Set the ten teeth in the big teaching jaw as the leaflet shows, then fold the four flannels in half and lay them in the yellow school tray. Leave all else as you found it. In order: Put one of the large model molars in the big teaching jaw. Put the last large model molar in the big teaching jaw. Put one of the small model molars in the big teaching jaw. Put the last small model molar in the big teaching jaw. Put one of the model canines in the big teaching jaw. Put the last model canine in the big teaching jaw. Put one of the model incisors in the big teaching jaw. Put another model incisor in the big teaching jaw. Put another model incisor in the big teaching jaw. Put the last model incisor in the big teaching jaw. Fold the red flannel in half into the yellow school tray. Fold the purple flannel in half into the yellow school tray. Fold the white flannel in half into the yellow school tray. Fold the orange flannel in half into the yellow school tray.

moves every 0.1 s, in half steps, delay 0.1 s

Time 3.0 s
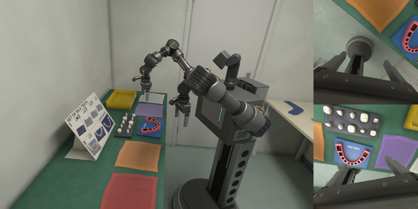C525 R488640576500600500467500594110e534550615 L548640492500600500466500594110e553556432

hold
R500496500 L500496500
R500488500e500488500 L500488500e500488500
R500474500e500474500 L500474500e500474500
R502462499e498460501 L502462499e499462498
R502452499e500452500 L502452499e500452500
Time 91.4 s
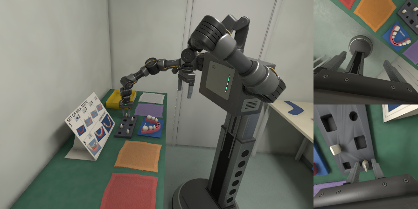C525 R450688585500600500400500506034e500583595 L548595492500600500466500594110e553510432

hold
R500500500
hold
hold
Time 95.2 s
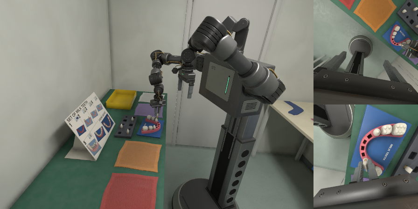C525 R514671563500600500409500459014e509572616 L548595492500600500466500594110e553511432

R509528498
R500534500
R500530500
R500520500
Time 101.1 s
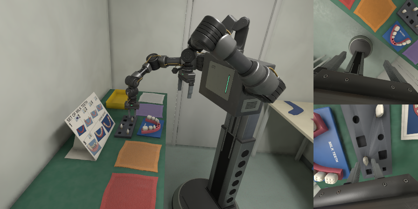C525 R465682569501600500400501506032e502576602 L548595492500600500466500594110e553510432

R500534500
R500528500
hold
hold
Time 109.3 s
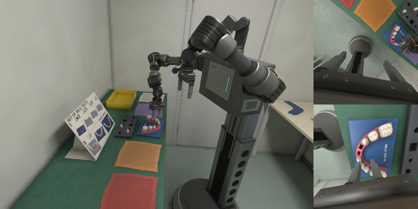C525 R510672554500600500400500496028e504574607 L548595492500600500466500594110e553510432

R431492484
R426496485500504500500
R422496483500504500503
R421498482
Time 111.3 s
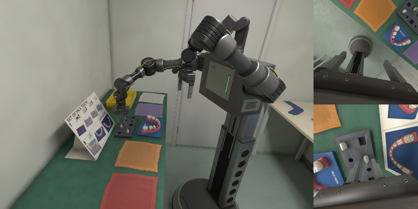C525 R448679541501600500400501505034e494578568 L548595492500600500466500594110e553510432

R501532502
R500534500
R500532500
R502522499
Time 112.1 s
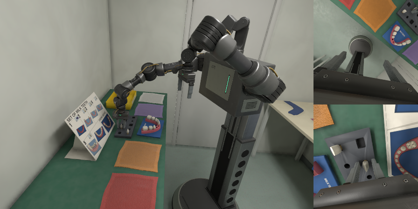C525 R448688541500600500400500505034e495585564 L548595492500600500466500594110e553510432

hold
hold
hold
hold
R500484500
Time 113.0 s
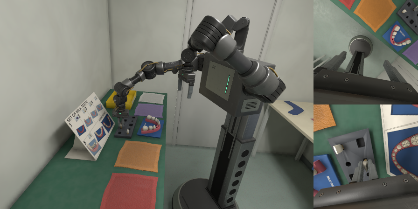C525 R448684541500600500400500506014e494582566 L548595492500600500466500594110e553510432

R500458500
R502460499
R503462500
R513468503
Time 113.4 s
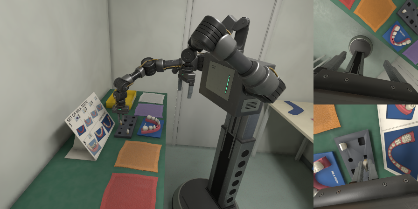C525 R448676541500600500400500506014e494577569 L548595492500600500466500594110e553510432

R524474504500502500500
R539482504500504500500
R549486507500506500500e507478551
R558488508500508500500
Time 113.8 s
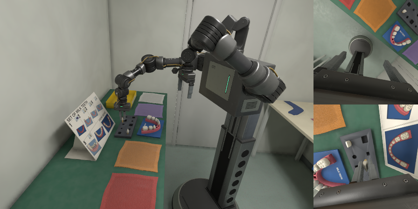C525 R452671541500600500400500508014e494573575 L548595492500600500466500594110e553510432

R566490508499508498500
R573494508499508498500
R577494510499508498500
R583494510500510500500
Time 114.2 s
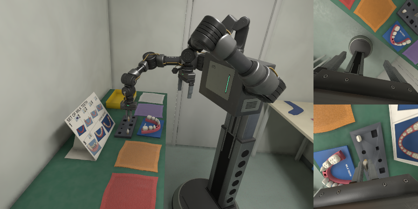C525 R463669543500600500401500512014e495570586 L548595492500600500466500594110e553510432

R587496512500510500500
R590498512500510500500
R590500512500508497500e512498534
R588500511500508497500
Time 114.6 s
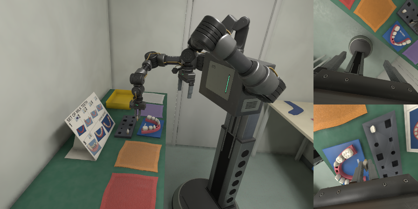C525 R479668545499600500402499519014e499571595 L548595492500600500466500594110e553510432

R586500511499510498500
R584502512500510500500
R583504513500508500500
R577506510502508499500
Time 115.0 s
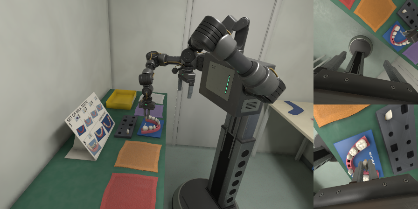C525 R496668547500600500403500525014e501572601 L548595492500600500466500594110e553510432

R572508509500508497500
R565510507500508500500
R555510507500506500500
R545514505500506500500
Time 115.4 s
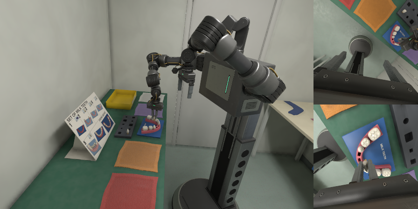C525 R510670549500600500405500530014e502575603 L548595492500600500466500594110e553510432

R537518504
R522524502500504500500
R508528501
R500532500e502518496
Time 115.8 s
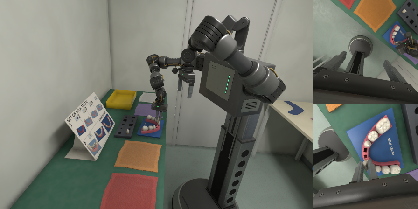C525 R517673550500600500406500533014e503578603 L548595492500600500466500594110e553510432

R500530500e502516496
R500520500e500508497
hold
hold
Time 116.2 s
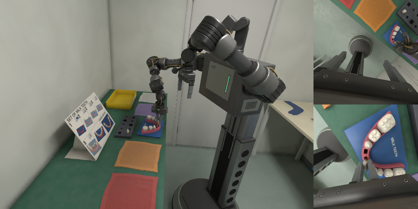C525 R517678550500600500406500533014e503581602 L548595492500600500466500594110e553510432

hold
hold
R500504500
R499510498
R499514498
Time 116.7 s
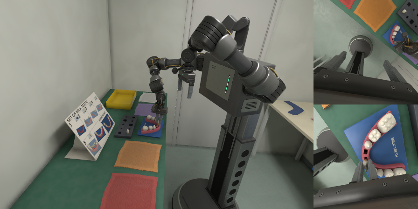C525 R517679550500600500406500533014e503581602 L548595492500600500466500594110e553510432

R499514498
R500514500
R500514500
R502514499
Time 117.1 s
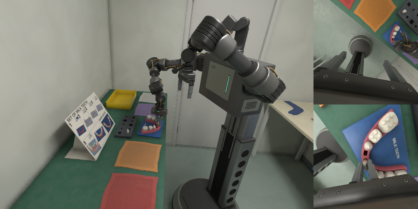C525 R517682550500600500406500533014e503583602 L548595492500600500466500594110e553510432

R502514499
R502514499
R500514500
R500514500
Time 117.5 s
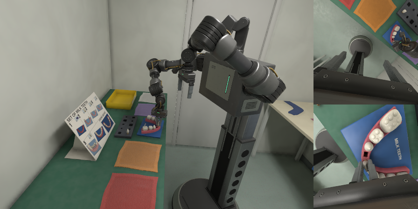C525 R517685550500600500406500533014e503585601 L548595492500600500466500594110e553510432

R500514500
hold
hold
hold
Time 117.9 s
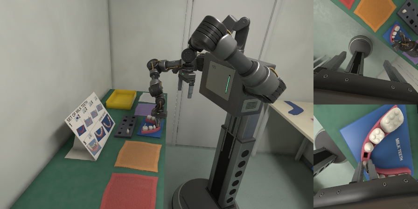C525 R517686550499600500406499533014e504586601 L548595492500600500466500594110e553510432

hold
R500508500499500498514
hold
hold
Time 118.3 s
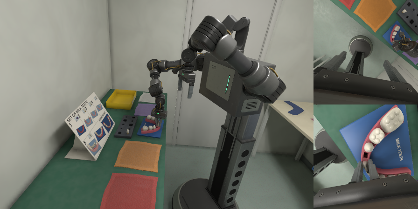C525 R517686550500600500406500533024e504586601 L548595492500600500466500594110e553510432

hold
R500496500
R500482500
R500470500
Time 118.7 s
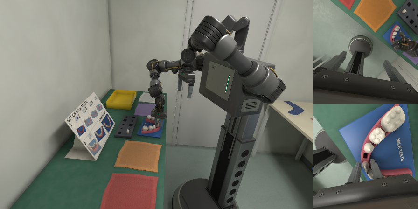C525 R517687550500600500406500533028e504587602 L548595492500600500466500594110e553510432

R500464500
R502464499
R500462500
R499464498
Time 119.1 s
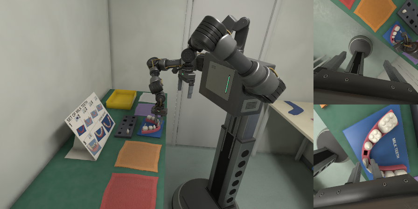C525 R517680550500600500406500533028e503583602 L548595492500600500466500594110e553510432

R489466496500498500500
R478470489500494500500
R463476483500492500500
R456482477500492500500e487476477
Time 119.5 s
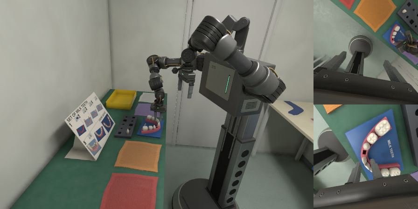C525 R514674549500600500405500531028e503579603 L548595492500600500466500594110e553510432

R446486474500492500500
R440488474501492502503
R435492470501492502500
R431494468500490500500
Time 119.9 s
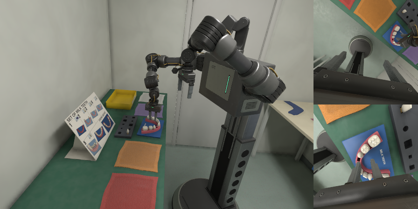C525 R504671544500600500404500526031e500575599 L548595492500600500466500594110e553510432

R427496467500490500500
R423498465500490500500
R423502465500490500500
R423504465500490500500e485496450
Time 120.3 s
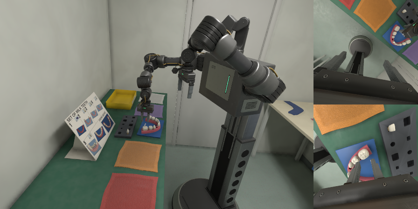C525 R490671538500600500402500520031e498574592 L548595492500600500466500594110e553510432

R424506466500490500500e486494447
R428508468501490502500
R434510469501490502500
R438512471500490503503
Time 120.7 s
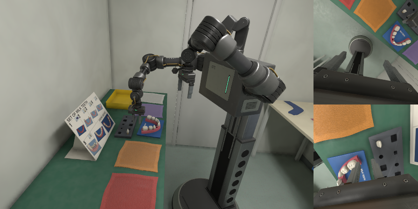C525 R476672531501600500401501513031e495573582 L548595492500600500466500594110e553510432

R443516474498492501500
R450520479500492500500
R459524481500494500500
R469528487501494502500
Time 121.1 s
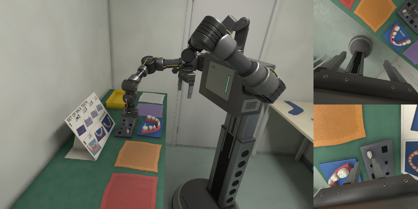C525 R465675527501600500400501508034e494575572 L548595492500600500466500594110e553510432

R484530493
R495532497
R500534500
R500534500
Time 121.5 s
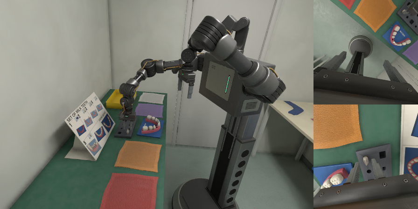C525 R462681525500600500400500506034e494579566 L548595492500600500466500594110e553510432

R500534500
R500530500
R500520500
hold
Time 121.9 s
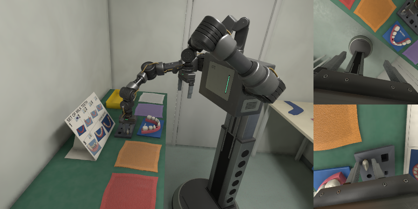C525 R462687525500600500400500506034e495584564 L548595492500600500466500594110e553510432

hold
R500498500498500501466
hold
R500500500
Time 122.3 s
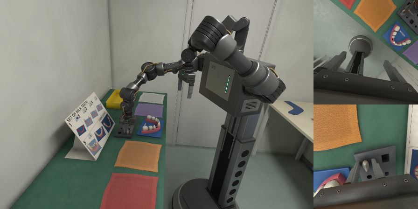C525 R462688525500600500400500506029e495585564 L548595492500600500466500594110e553510432

hold
hold
hold
R500486500
R500472500
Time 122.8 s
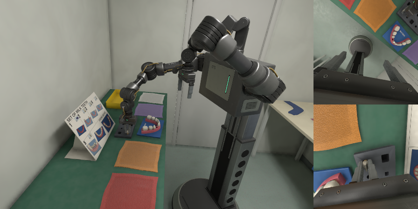C525 R462688525500600500400500506014e495585565 L548595492500600500466500594110e553510432

R500458500
R503460500e493470508
R502458499e493464503
R500460500e495470507
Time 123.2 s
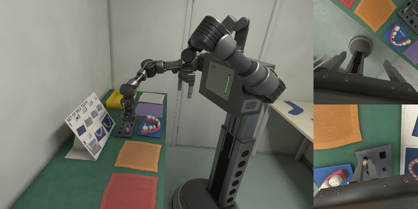C525 R462681525499600500400499506014e494580567 L548595492500600500466500594110e553510432

R500460500
R503462500502502499500
R511464504502506499500
R525468508500510500500
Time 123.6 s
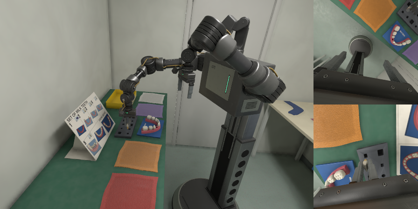C525 R462673525500600500400500506014e493575568 L548595492500600500466500594110e553510432

R540474514499516498500
R549480519499520498500
R556484522500522500500
R566488524500524500500
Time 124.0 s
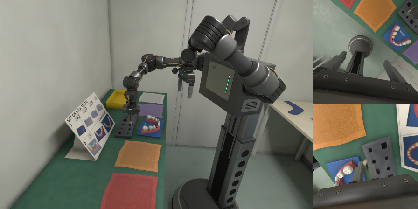C525 R469669528500600500401500517014e494572575 L548595492500600500466500594110e553510432

R571490525500524500500e509496549
R577494528499526498500e511498548
R579496528500528497500
R582498532500528497500
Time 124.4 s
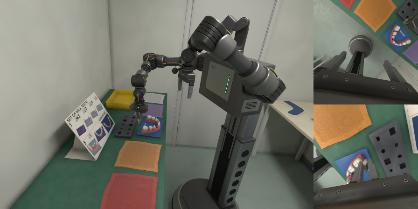C525 R483667533500600500406500533014e495572585 L548595492500600500466500594110e553510432

R581502530500528500500
R579504528500528500500
R575506527500526500500
R571508525502524499500
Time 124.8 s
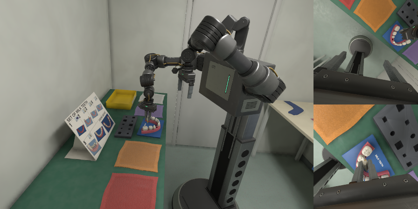C525 R498667539500600500413500550014e498574593 L548595492500600500466500594110e553510432

R564512523500522500500
R558516520499522498500e508512517
R545520518499520498500
R537524514500516497500
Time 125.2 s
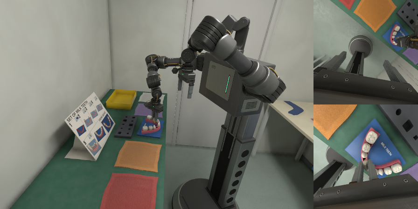C525 R510670543500600500422500562014e500577597 L548595492500600500466500594110e553510432

R522528508
R510532502500504500500
R500534500
R500530500
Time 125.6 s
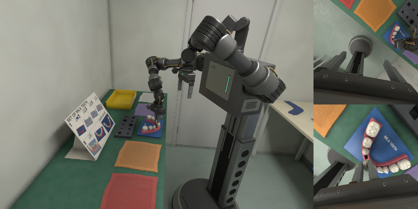C525 R514675544500600500426500567014e501580598 L548595492500600500466500594110e553510432

R500520500
hold
hold
hold
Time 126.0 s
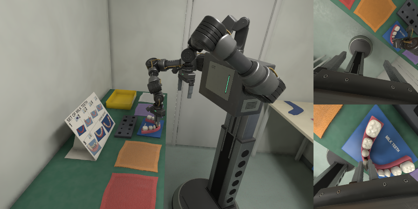C525 R513679544500600500426500567014e501583598 L548595492500600500466500594110e553510432

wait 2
R498504501
R498510501
R500514500
R500514500
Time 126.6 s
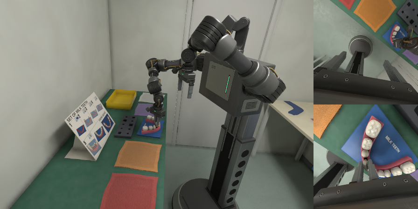C525 R513680544500600500426500567014e502584598 L548595492500600500466500594110e553510432

R500514500
R500514500
R500514500
R500514500
